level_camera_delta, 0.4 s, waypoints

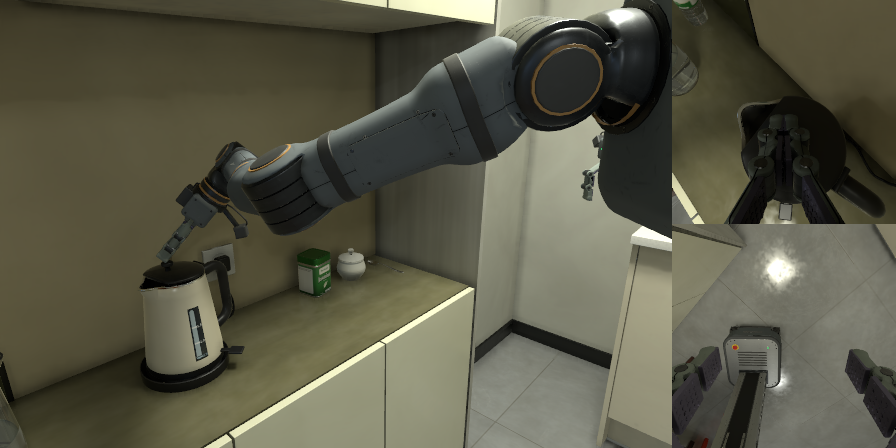R 653 271 1014, 0 100 0, 100 0 -2, 106. L -341 298 804, -67 74 -4, -6 1 100, 0. Camera 562, -1 30 96, 100 3 0

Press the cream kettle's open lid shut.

R500500500 L500510500500500499501
